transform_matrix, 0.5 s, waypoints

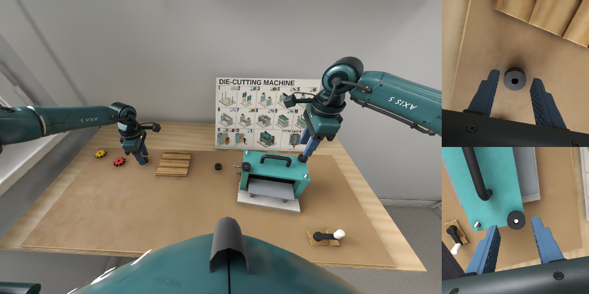R 468 -239 192, -1 0 -100, 99 -11 -1, 41. L 543 333 36, -1 1 -100, -99 -13 1, 40. Base. Camera 111 3 538, 71 2 -71, 3 -100 0
right matrix: 0.109 0.994 -0.007 0.468 0.994 -0.109 0.002 -0.239 0.001 -0.007 -1.000 0.192; gripper: 0.041
left matrix: 0.132 -0.991 -0.013 0.543 -0.991 -0.133 0.014 0.333 -0.015 0.011 -1.000 0.036; gripper: 0.040
base: 0.000 0.000 0.000

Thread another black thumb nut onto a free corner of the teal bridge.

right matrix: 0.109 0.994 -0.006 0.468 0.994 -0.109 0.002 -0.239 0.001 -0.007 -1.000 0.193
left matrix: 0.127 -0.992 -0.008 0.543 -0.992 -0.127 0.014 0.332 -0.015 0.006 -1.000 0.026
